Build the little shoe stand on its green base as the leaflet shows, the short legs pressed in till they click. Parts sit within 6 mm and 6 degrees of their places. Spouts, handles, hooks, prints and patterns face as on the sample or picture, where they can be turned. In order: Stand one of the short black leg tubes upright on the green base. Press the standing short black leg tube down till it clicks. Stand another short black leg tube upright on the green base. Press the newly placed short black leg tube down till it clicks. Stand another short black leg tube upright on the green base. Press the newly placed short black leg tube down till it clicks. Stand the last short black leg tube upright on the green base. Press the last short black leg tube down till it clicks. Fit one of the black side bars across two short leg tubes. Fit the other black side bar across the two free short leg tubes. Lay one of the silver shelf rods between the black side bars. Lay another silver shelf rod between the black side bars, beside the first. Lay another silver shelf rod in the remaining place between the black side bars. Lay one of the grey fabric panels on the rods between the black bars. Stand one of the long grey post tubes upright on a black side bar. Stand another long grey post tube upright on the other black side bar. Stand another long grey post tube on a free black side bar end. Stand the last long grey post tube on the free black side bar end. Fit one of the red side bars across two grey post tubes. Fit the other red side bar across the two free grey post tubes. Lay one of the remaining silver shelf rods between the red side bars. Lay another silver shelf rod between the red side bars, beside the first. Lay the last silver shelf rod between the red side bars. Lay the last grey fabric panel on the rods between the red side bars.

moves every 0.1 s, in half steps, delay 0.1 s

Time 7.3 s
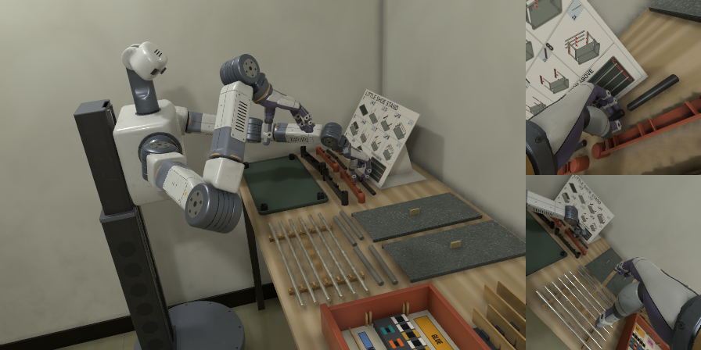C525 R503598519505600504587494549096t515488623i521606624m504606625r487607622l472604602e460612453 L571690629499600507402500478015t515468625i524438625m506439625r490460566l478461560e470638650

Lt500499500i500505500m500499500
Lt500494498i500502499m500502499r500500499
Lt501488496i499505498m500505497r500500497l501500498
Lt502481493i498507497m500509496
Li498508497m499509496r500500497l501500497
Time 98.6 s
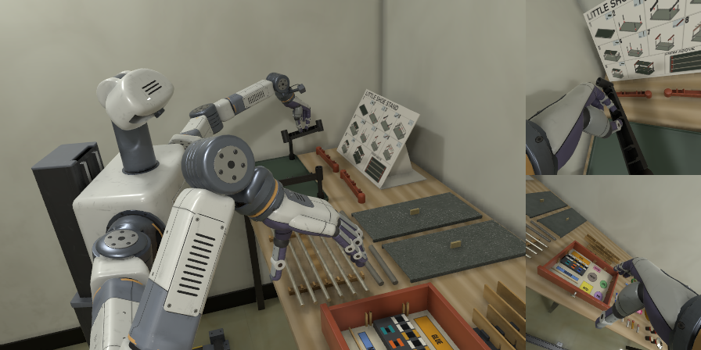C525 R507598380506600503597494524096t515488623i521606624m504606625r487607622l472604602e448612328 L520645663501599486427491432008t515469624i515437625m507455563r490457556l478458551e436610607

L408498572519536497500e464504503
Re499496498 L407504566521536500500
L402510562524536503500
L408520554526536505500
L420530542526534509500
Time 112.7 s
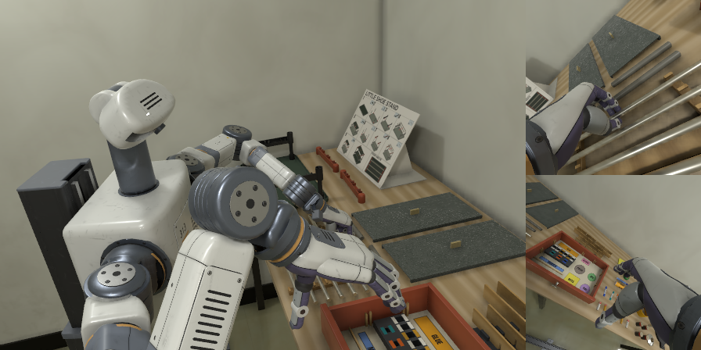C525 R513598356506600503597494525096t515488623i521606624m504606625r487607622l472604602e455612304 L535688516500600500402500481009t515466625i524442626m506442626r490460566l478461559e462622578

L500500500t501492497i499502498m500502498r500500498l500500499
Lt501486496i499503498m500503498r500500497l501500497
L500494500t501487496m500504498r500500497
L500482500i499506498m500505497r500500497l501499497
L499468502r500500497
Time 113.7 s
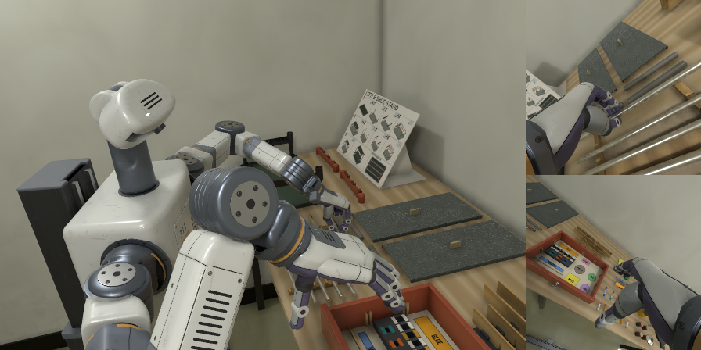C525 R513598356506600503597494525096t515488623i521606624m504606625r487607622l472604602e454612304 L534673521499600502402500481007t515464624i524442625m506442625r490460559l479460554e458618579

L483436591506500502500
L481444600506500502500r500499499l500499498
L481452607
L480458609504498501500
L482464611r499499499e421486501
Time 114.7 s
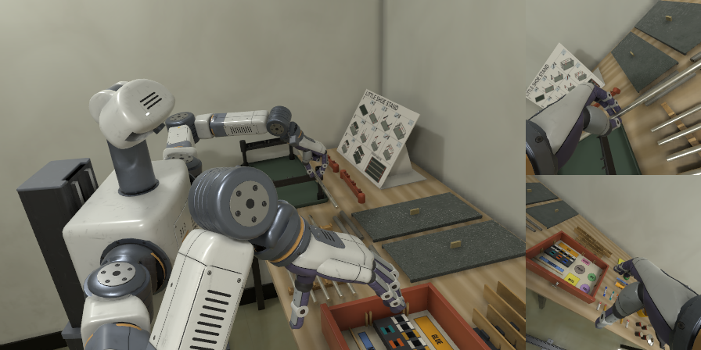C525 R513598356506600503597494525096t515488623i521606624m504606625r487607622l472604602e454612304 L524652572498600508402499480007t515464624i524442625m506442625r490458556l478458551e421608581

L480484617
L478488616501498498500e478506496
L478490616499498498500
L479492614
L480496617496500499500
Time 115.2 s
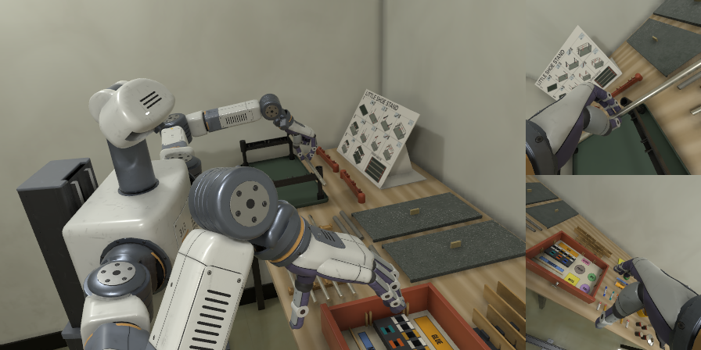C525 R513598356506600503597494525096t515488623i521606624m504606625r487607622l472604602e454612304 L518648604499600507402500479007t515464624i524442625m506442625r490458556l478458551e415608580

L481500615
L481506615497500497500
L479510614495500496500
L481514607493500496500
L482520595493500496500
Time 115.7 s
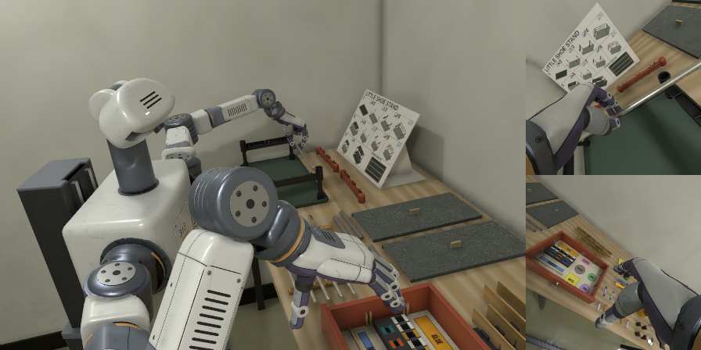C525 R513598356506600503597494525096t515488623i521606624m504606625r487607622l472604602e454612304 L513650631501600501402501479007t515464624i524442625m506442625r490458556l478458551e422609582

L486528573495500496500
L490532551495500496500
L494526529
L496514513498500499500
hold
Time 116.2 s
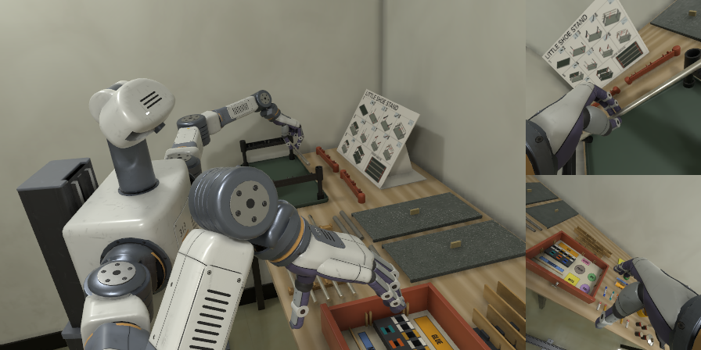C525 R513598356506600503597494525096t515488623i521606624m504606625r487607622l472604602e454612304 L510656643503600497402502479007t515464624i524442625m506442625r490458556l478458551e429611582

hold
L502510499502498501500
L502520499
L502526501
L499522502
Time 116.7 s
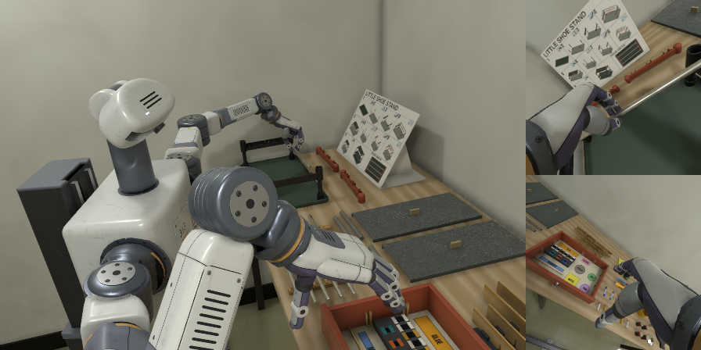C525 R513598356506600503597494525096t515488623i521606624m504606625r487607622l472604602e454612304 L511659643503600497402502478007t515464624i524442625m506442625r490458556l478458551e429611582

L499516504
L498512506502500501500
L499512504504500501500
L499514502506500502500
L501514498506500502500
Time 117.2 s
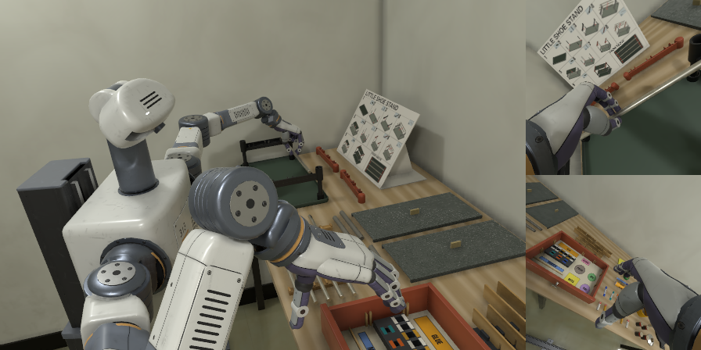C525 R513598356506600503597494525096t515488623i521606624m504606625r487607622l472604602e454612304 L510663644502600499402502478007t515464624i524442625m506442625r490458556l478458551e430611582

L501514498
L501510498502500501500
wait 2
L500500500t501492498i499505499m500505498r500499500
Lt500497499i500502499m500502499
L500498500t500501500i500499500m500499500r500501500
L500496500t500503500i500497500m500497500r500501500
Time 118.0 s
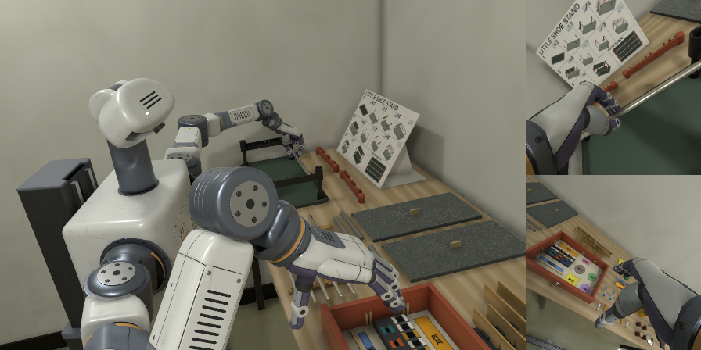C525 R513598356506600503597494525096t515488623i521606624m504606625r487607622l472604602e454612304 L511665644502600502402502478008t515465624i524442626m506442625r490457556l478458551e429611582

L499484502t500505500i500495500m500495500
L500472500
L500460492i500497500r500501502l500501501
L504456476499500502500r500501506l501502505
L510460447l500501504e473500501
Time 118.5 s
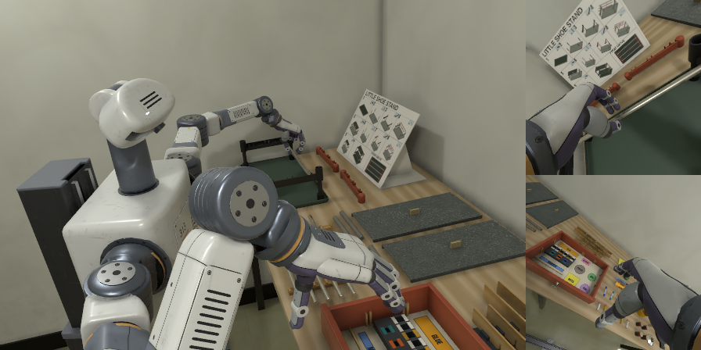C525 R513598356506600503597494525096t515488623i521606624m504606625r487607622l472604602e454612304 L511660643502600501402502478018t515470624i524437625m506436625r490459557l478459551e428610582

L519470416499502504500l501502504
L522482390499502504500r500500502l500501504
L522492373r500500502l501501504
L522502367499500504500r500500502
L523508365r500500502
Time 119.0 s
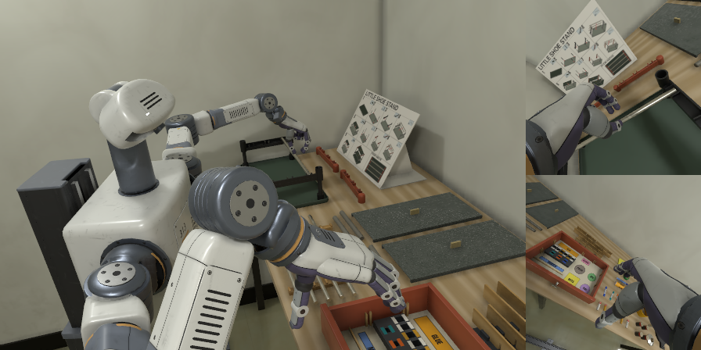C525 R513598356506600503597494525096t515488623i521606624m504606625r487607622l472604602e454612304 L515653619499600501402499479019t515470624i524436626m506436625r490459563l479461558e417608581

L522512367r500500502e487494496
Re501498498 L520516367498500501500e494498498
L518518368e502500501
L518520366498502501500e512498503
L513526369e517502505
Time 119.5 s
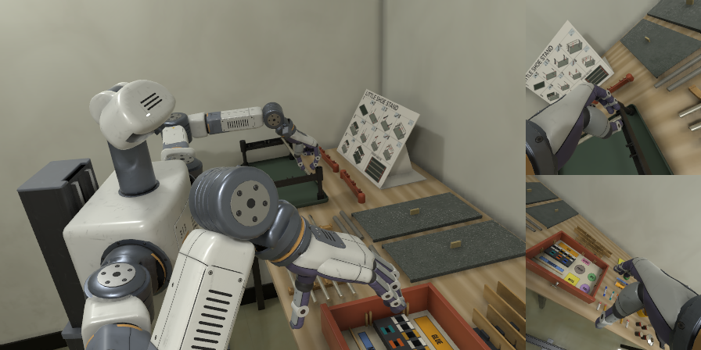C525 R513598356506600503597494525096t515488623i521606624m504606625r487607622l472604602e454612304 L520656589497600501402498479019t515470624i524436626m506436625r490459566l479461559e415607580

L513528369
L514530367498500499500
L513532369
L513534371
L510536372498500499500
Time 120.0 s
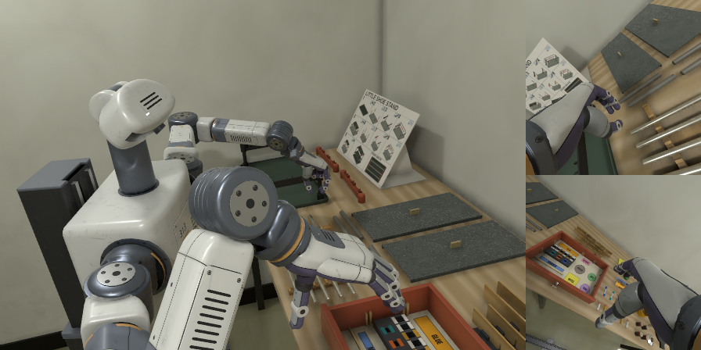C525 R513598356506600503597494525096t515488623i521606624m504606625r487607622l472604602e454612304 L524663556497600501402497480019t515470624i524436626m506436625r490459566l479461559e424608582

L510540374
L507542377499500498500
L506542388
L504538404499502498500
L501536428
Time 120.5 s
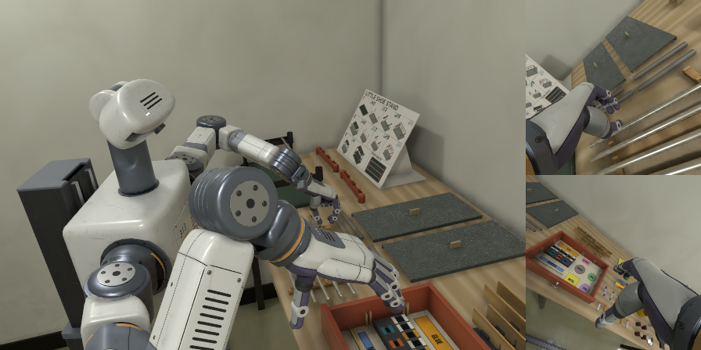C525 R513598356506600503597494525096t515488623i521606624m504606625r487607622l472604602e454612304 L526673526498600500402499480019t515470624i524436626m506436625r490459566l479461559e446614582

L500530448501500498500
L499520473
hold
hold
hold
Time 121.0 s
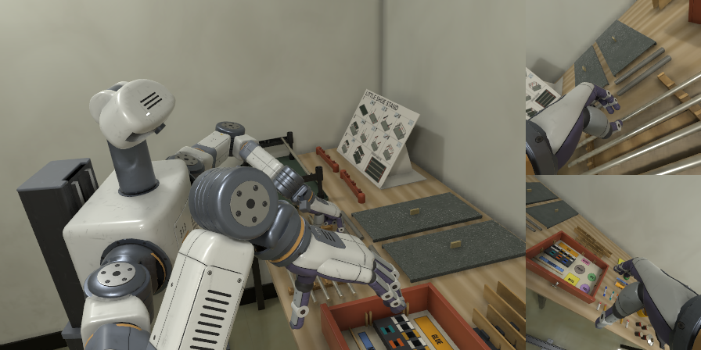C525 R513598356506600503597494525096t515488623i521606624m504606625r487607622l472604602e454612304 L527679514500600500402500480019t515470624i524436626m506436625r490459566l479461559e457619579

hold
hold
L498514499e502496501
L496530499500502500500
L498536499
L500534500
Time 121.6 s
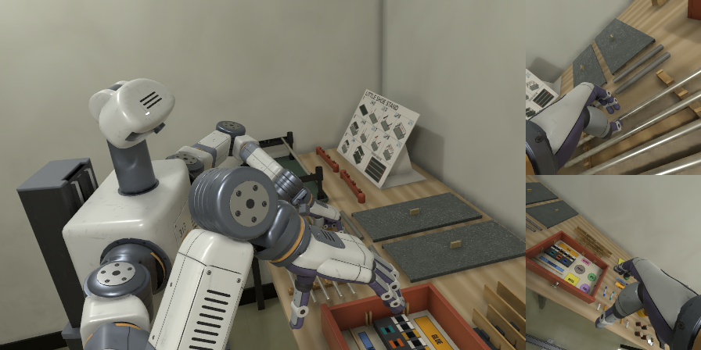C525 R513598356506600503597494525096t515488623i521606624m504606625r487607622l472604602e454612304 L526683514500600500402500481019t515470624i524436626m506436625r490459566l479461559e458619579

L500528500
L498520499
hold
L500502500
hold
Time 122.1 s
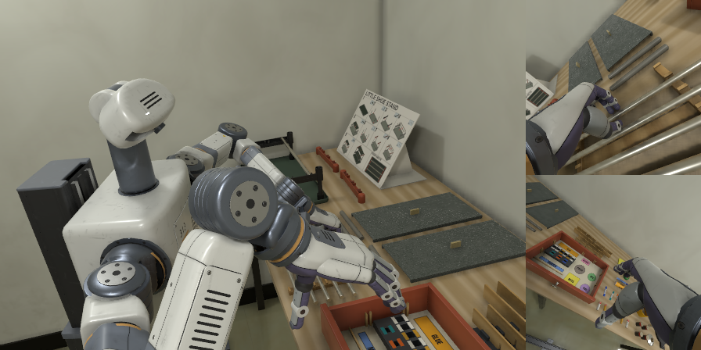C525 R513598356506600503597494525096t515488623i521606624m504606625r487607622l472604602e454612304 L526688514500600500402500481019t515470624i524436626m506436625r490459566l479461559e458620579

hold
Lt500495500i500506500m500505500
hold
Lt500495500i499506500m500505500
Lt500495500i499506500m500506500
Lt500500499i500501500m500506500
Lt500497499i500502499m500501499
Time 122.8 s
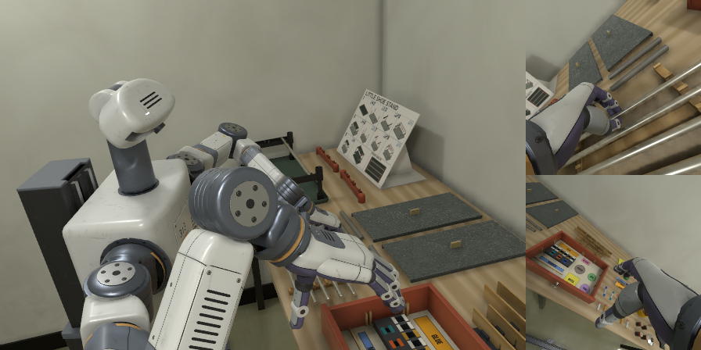C525 R513598356506600503597494525096t515488623i521606624m504606625r487607622l472604602e454612304 L526687514500600500402500481009t515467625i524443626m506443626r490459566l479461559e458620579

Lt501492498i499504498m500502498r500500499
Lt501487496i499505498m500503497r500500497l500500498
L500494500t501487496i499506498m499505497l501500497
L500484500t501487496i499507498r500500497
L501470502502500501500m499506498r500500497l501499497
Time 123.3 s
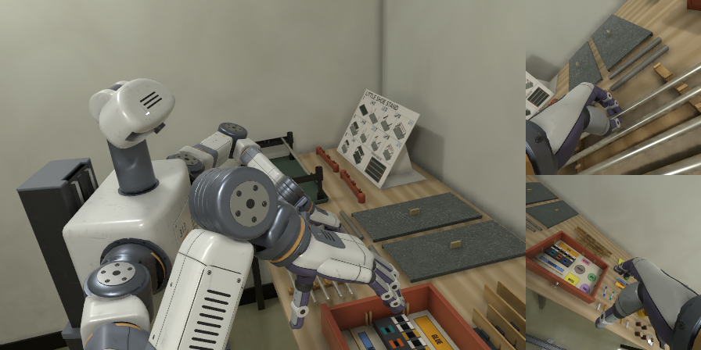C525 R513598356506600503597494525096t515488623i521606624m504606625r487607622l472604602e454612304 L526687514500600500402500481007t515465624i524443626m506442625r490460563l479461557e458620579

L500458506505500505500
L500448521509502513500r500500497l500500498
L498442543514502518500m500506497r500499497l500500498
L494444567516502519500
L489448586516502519500
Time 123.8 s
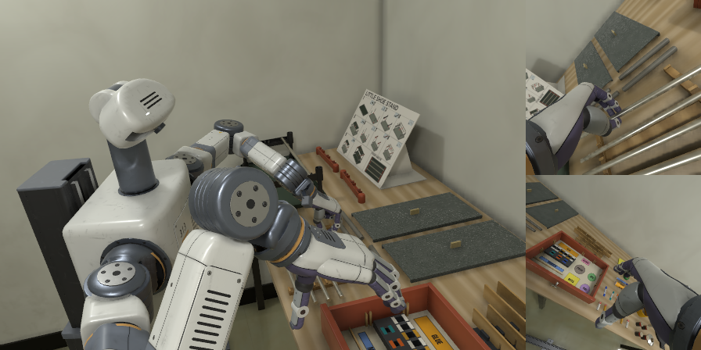C525 R513598356506600503597494525096t515488623i521606624m504606625r487607622l472604602e454612304 L525674522489599508402491482007t515465624i524443626m506443625r490459558l479461553e455616580

L487452600514502518500r500499498l500499498
L484458603510500515500
L483464607509500511500
L480468609508500508500t502488496r499499499l500499499
L480470609507500506500e428488505
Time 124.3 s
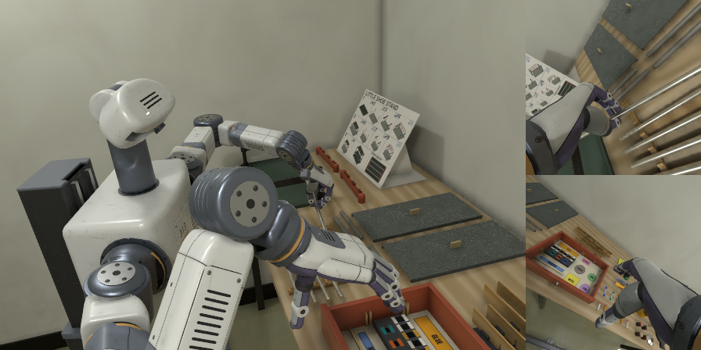C525 R513598356506600503597494525096t515488623i521606624m504606625r487607622l472604602e454612304 L521664548478596517404481481007t515465624i524443626m506443625r490458557l478459551e439611583

L479470608503500505500e434492500
L477472608e437496497
L476474610e437496495
L474476611
L472478610499500498500
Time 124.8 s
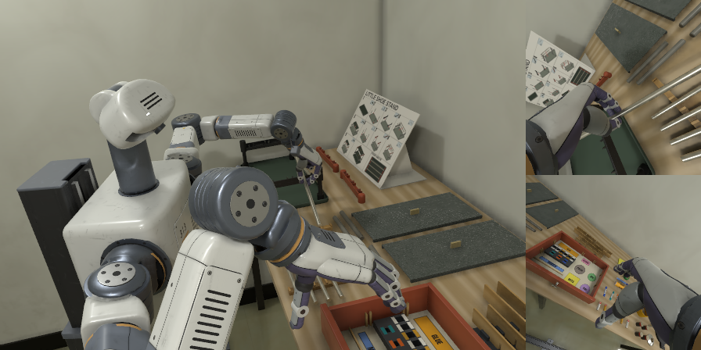C525 R513598356506600503597494525096t515488623i521606624m504606625r487607622l472604602e454612304 L515657575476595518404479481007t515465624i524443626m506443625r490457556l478459551e423609582

L472478610497498497500
L469480612495498495500
L469480612496498493500e467504493
L467482611494498490500e469512493
L465484611492498490500
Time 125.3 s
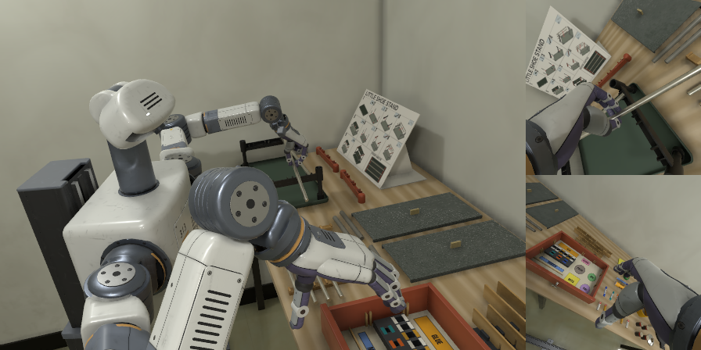C525 R513598356506600503597494525096t515488623i521606624m504606625r487607622l472604602e454612304 L508653600479597514404482481007t515465624i524443626m506443625r490457556l478459551e414608580

L463486610489498489500
L463490612487498486500
L463494610486498484500
L461504603486498484500
L465512590486498482500
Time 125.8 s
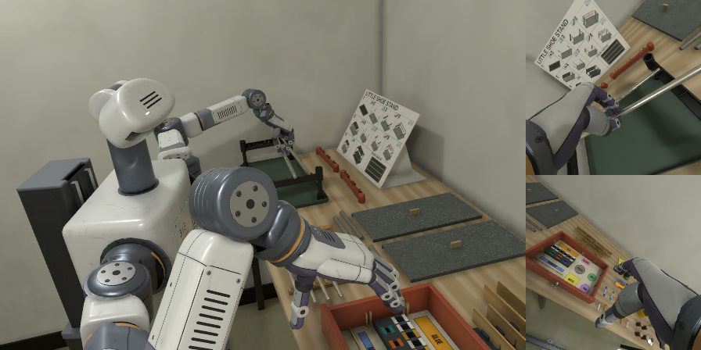C525 R513598356506600503597494525096t515488623i521606624m504606625r487607622l472604602e454612303 L498651629492600502402493480007t515465624i524443626m506443625r490457556l478459551e412611579

L473522569490498485500
L483530545492498490500
L492528523
L496516507499500498500
hold
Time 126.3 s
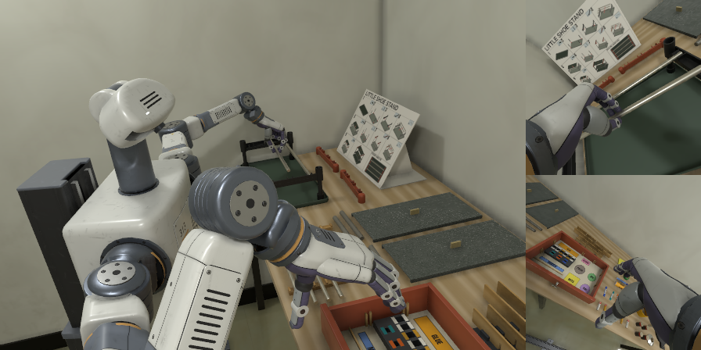C525 R513598356506600503597494525096t515488623i521606624m504606625r487607622l472604602e454611303 L494656639500600496402499479007t515465624i524443626m506443625r490457556l478459551e414614580

hold
hold
L502506501498496501500
L501514502496494501500
L502520501
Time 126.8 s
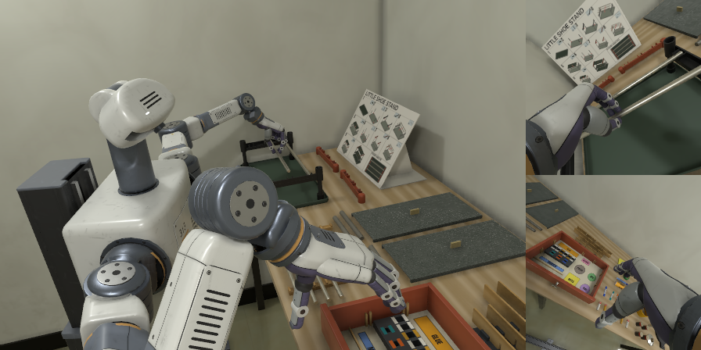C525 R513598356506600503597494525096t515488623i521606624m504606625r487607622l472604602e454611303 L494658639500600494403499477007t515465624i524443626m506443625r490457556l478459551e414614580

L499520502
L499518504
L498512508502500499500
L499512504504500501500
L500514500506500502500i498507497m500505498
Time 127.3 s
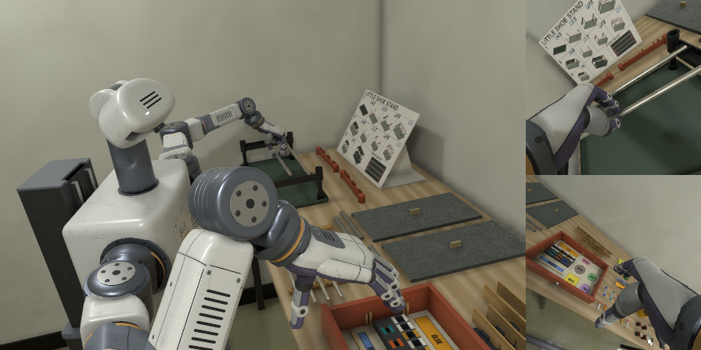C525 R513598356506600503597494525096t515488623i521606624m504606625r487607622l472604602e454611304 L494661640501600495403500477007t515465624i524443626m506443625r490457556l478459551e415614580

L501516498506500502500
L501514498
hold
hold
hold
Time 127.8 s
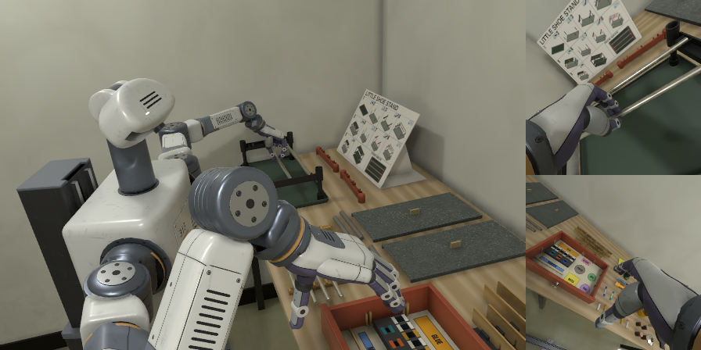C525 R513598356506600503597494525096t515488623i521606624m504606625r487607622l472604602e454611304 L494664640500600498403499477007t515465624i524443625m507443625r490457556l478459551e413614580

Lt501494499i499504499m500503499
L500498500t500501500i500501500m500501500
Lt500502500i500498500m500498500
L500496500t500504500i500496500m500495500
L498486499t500504500i500493500m500493500r500501502l500501501
L498474499t500503500m500495500r500501504l501502505e498502499
